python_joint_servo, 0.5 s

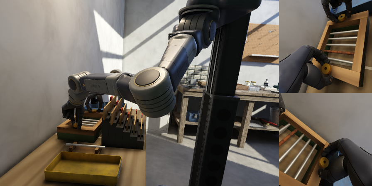R joints -64 30 57 84 -27 -63 3, 533 -31 78, 0 0 -100, 100 6 0, 33, tips 15 23 124, 24 71 126, 6 71 125, -10 39 64, -21 39 59. L joints 54 54 -91 82 68 -50 -23, 529 171 75, 0 1 -100, -69 72 1, 34, tips 16 -22 125, 24 -71 126, 7 -71 125, -10 -40 66, -22 -39 59. Torso joints 655. Base. Camera 209 765 369, 9 -97 -21, -99 -10 7
right.servo_j([-1.120, 0.529, 1.001, 1.474, -0.469, -1.108, 0.045])
right.gripper.move(0.033)
right.move_thumb(0.015, 0.023, 0.124)
right.move_index(0.024, 0.071, 0.126)
right.move_middle(0.006, 0.071, 0.125)
right.move_ring(-0.010, 0.039, 0.064)
right.move_little(-0.021, 0.039, 0.059)
left.servo_j([0.950, 0.951, -1.583, 1.424, 1.183, -0.870, -0.393])
left.gripper.move(0.034)
left.move_thumb(0.016, -0.022, 0.125)
left.move_index(0.024, -0.071, 0.126)
left.move_middle(0.007, -0.071, 0.125)
left.move_ring(-0.010, -0.040, 0.066)
left.move_little(-0.022, -0.039, 0.059)
torso.move(0.655)
base.move(0.000, 0.000, 0.000)

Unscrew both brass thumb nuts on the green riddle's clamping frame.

right.servo_j([-1.120, 0.786, 1.001, 1.130, -1.227, -1.340, 1.177])
right.move_middle(0.006, 0.070, 0.125)
right.move_ring(-0.010, 0.040, 0.066)
left.servo_j([0.620, 1.073, -1.399, 0.902, 1.730, -1.351, -1.585])
left.move_thumb(0.015, -0.022, 0.125)
left.move_index(0.024, -0.070, 0.126)
left.move_little(-0.021, -0.039, 0.060)
